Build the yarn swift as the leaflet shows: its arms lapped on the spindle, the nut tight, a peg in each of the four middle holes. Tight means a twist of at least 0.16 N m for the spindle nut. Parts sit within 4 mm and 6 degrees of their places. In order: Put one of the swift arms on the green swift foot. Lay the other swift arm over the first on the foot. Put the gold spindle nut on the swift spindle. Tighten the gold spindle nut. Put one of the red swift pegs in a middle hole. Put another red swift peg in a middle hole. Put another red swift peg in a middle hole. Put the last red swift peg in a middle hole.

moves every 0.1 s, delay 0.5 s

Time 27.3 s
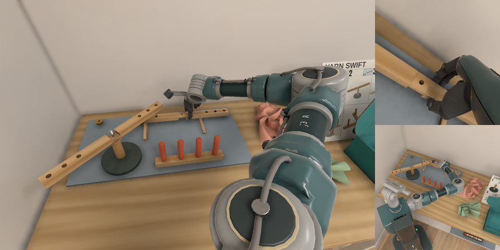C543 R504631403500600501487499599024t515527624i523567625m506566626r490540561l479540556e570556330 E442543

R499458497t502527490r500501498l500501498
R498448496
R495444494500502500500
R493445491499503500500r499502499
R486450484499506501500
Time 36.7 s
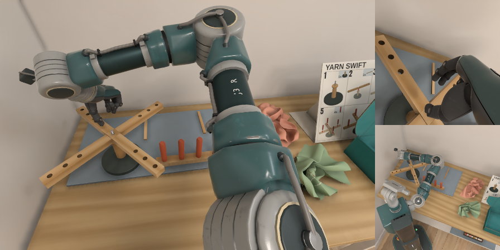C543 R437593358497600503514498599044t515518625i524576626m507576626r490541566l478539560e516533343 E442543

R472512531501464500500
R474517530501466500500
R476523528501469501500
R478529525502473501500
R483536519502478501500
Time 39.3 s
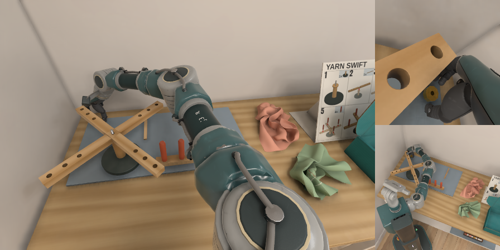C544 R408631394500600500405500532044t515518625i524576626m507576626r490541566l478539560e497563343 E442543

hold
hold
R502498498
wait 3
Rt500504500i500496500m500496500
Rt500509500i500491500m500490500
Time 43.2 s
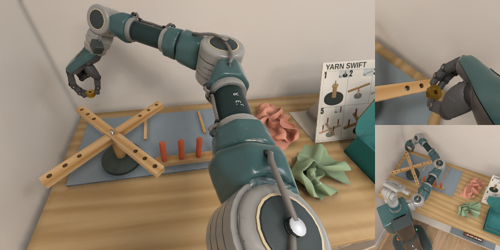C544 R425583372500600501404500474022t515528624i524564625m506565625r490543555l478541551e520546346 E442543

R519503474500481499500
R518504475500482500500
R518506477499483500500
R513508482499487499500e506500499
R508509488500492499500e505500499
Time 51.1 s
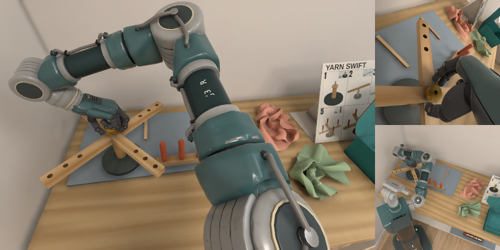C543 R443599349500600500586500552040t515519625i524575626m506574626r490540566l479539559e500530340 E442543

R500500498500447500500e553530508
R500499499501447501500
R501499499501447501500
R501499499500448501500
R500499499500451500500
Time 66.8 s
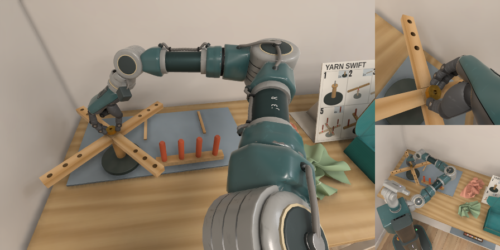C543 R443599348501600499400501491022t516528624i524564626m506565626r490542556l478542551e547547342 E442543

R500499500501552499500e460483507
R501499500500553499500
R501499500500554499500e449480502
R501500500500554499500e448480499
R501499499500554499500i499493498m500493497
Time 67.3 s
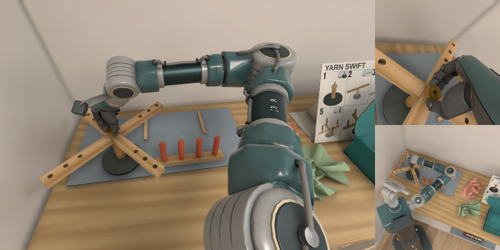C543 R442600349500600499423501564022t516527624i524564625m506564626r490543556l478542551e544549343 E442543

R502500499500554499500e453490494
R502500499500554499500e458487491
R502500498499554499500t504518495e463485489
R501499498499552499500e469489490
R501499498499543499500e478493492
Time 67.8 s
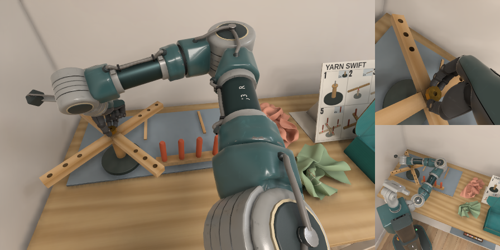C543 R443599349499600500508500600022t514526624i524562625m506563625r490543556l478542551e520538345 E442543

R501500498500531500500e485492493
R501499498500517500500
hold
Rt505518495m499492497
hold
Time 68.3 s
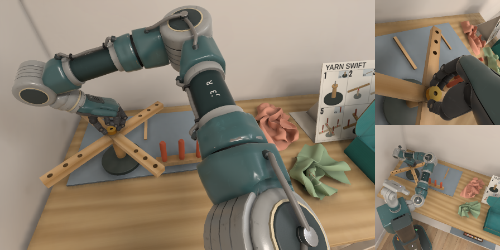C543 R443599349500600500587500549022t513526624i524562625m507564625r490543556l478542551e500532341 E442543

Rt503514497i499495499m500494498
Rt500505499i500498499m500498499
Rt499499500i500500499m501501500
Rt499499500i500501500m500501500
Rt499498500i500502500m500502500
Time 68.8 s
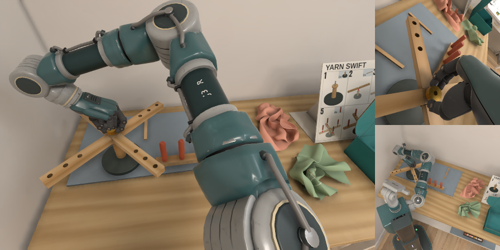C543 R443599349500600501598500522022t514526624i524562625m506564625r490543556l478542551e496530339 E442543

Rt500498500i500502500m500503500
Rt500495500i500507500m500506500r500499501l500499501
Rt501494500i499509500m500508500r500499502l500500503
Rt501496500r500498506l500499504
Rt501499500r500499504l501498506
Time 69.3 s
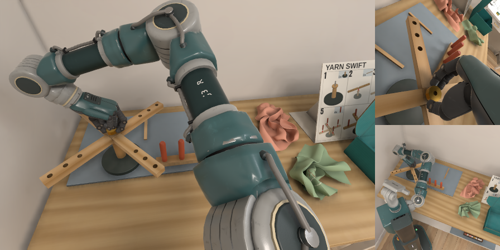C543 R443599349500600500597500522026t514524625i524564625m506566626r490543556l478542551e496530339 E442543

Ri500502500r500497504l501498504
Rr500498503
Rr500499503l500500502
Rr500500502
R500499499500499500500r500500502
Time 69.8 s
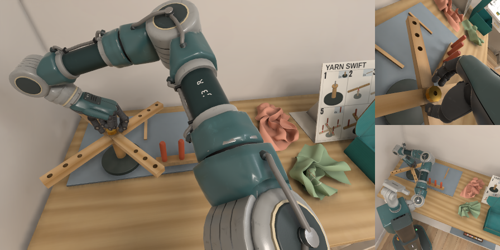C543 R443599349500600500597500522040t515519625i524573625m506574626r490541560l478541555e496530339 E442543

R500499499500493500500r500500502l501499501
R500499499500485500500r500501501
R501500498500469500500r500501501e511494501
R500500499500455500500
R501499499501448500500e528494504
R500499499501447500500
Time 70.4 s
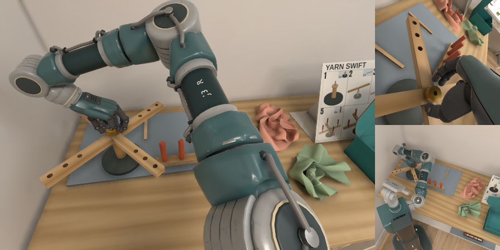C543 R443599349500600500597500524041t515519625i524574625m506575626r490539565l478540559e496530339 E442543

R500499498500447500500
R500499498500447500500e548520511
R500499498500447500500e553531511
R501500499500447500500
R501499499500447501500
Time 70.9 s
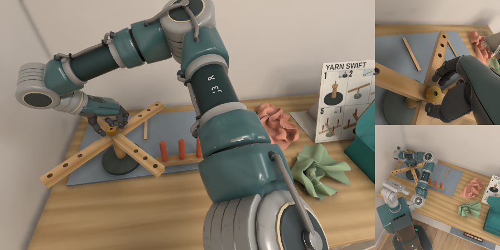C543 R443599349500600500566500575041t515519625i524574625m506575626r490540566l479539560e504527340 E442543

R500499499500447501500
R500499499500450501500e542520494
R500499499500453501500
R500499499500455501500
R500500500500458501500
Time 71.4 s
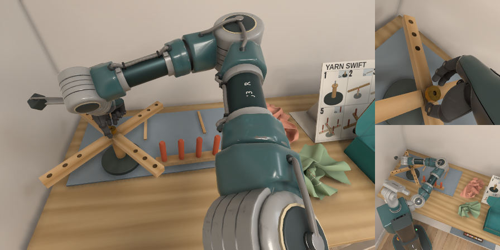C543 R443599349501600500474501597041t515519625i524574625m506575626r490540566l479539560e529537344 E442543

R500499500499459501500
R500499499499459500500
R500499499500458500500e487505505
R500500499500455500500
R501500498500452500500
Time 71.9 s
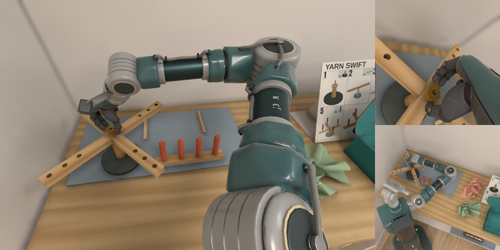C543 R442599348501600501408501539041t515519625i524574625m506575626r490540566l479539560e547547342 E442543

R500499498500449501500
R500499498500447500500e457495506
R500500498500447500500
R500499498500447500500e449495502
R501500498501446499500
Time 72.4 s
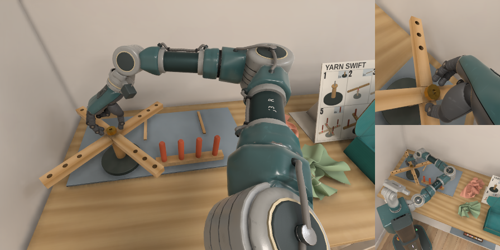C543 R443600349501600501407501463041t515519625i524575625m506575626r490540566l479539560e543549343 E442543

R501500498501446499500e451492495
R502500499501446499500
R502499500502446499500e461492492
R501500499502452499500
R501499499502463499500e479488493
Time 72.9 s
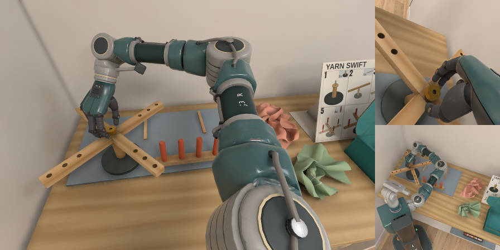C544 R443599348499600500476500403041t515519625i524575625m506575626r490540566l479539560e521547346 E442543

R502499500501477499500
R501498500501490499500
hold
hold
hold
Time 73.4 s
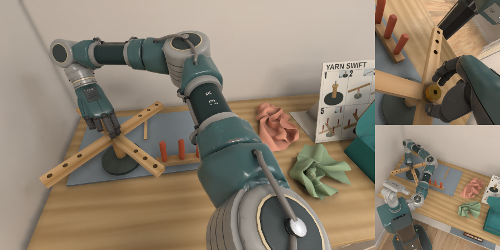C543 R443599348499600499565500424041t515519625i524575625m506575626r490540566l479539560e501543343 E442543

Rt500503500i500498500m500497500
Rt500509500i500492500m500491500
Rt500513500i500489500m500487500
Rt500512500i500489500m500487500
Rt500504499i500491500m500498499
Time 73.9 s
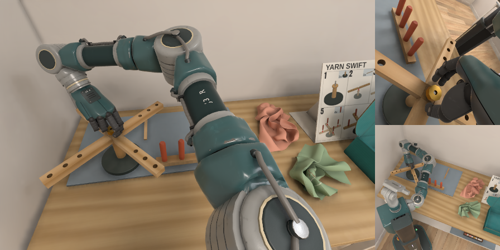C543 R443599349500600500580500439041t515519625i524575625m506575626r490540566l479539560e498541342 E442543

Rt501506497i499500499m500497497r500500499l500500499
Rt501513496i499499498m500494496r500500497l500500497
Rt501515496i499498498l501500497
Rt501511497r500500497
R501499498r500500497l501501497
hold
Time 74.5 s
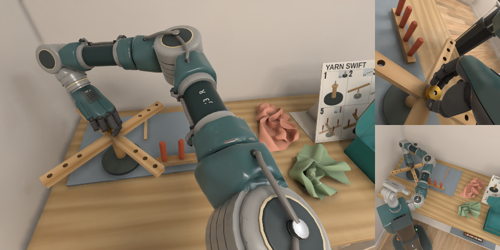C543 R443599349500600500580500439024t515526626i524564626m506566627r490540566l479539560e497541342 E442543

Rm499494498r500500497l500500498
R501499498500501500500r500500497l500500498
R501499498500506500500
R501499498500515500500e504500501
R501499498500531500500r499501498l500501498
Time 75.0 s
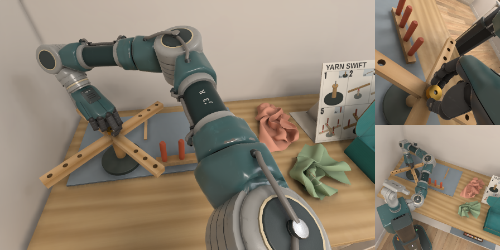C543 R443599349500600500580500439023t515527624i524565625m507566625r491540561l479540555e498541342 E442543

R501499498500545500500t501512497m500493498e523505506
R501499498500552501500t501513497i499496499
R500499498500554501500t501514496m500492497r500502499l500501499e538503507
R500499499500554501500t501515496i499495499
R500498499500553501500
R500498499500553501500r500501499e551503499
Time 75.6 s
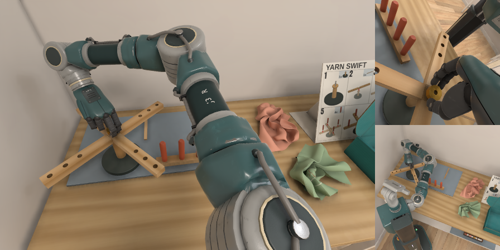C543 R444599349501600500563500422023t515527624i524565625m506566625r491540558l479540553e501541343 E442543

R500498500500554501500
R500498500500554501500
R500498500500553501500
R500498500501549501500
R499498500501545501500e525502493
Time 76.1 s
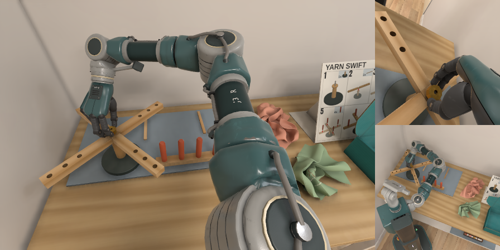C543 R443599348501600501472501404023t515528624i524565625m506566625r490542556l478541551e521544346 E442543

R499498500500543501500
R499498499500541501500e511506497
R500499499500541500500
R500499499500543500500e494506503
R499499499501544500500
